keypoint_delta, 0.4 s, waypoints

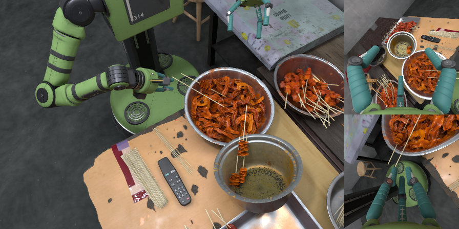R -78 831 583, 61 71 35, 33 18 -93, 22. L 175 583 572, -12 42 -90, -99 0 13, 102. Camera 1504, -7 87 48, 100 8 0

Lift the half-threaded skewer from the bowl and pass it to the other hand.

R531500548479512503482513504 L500500500500500500499500500
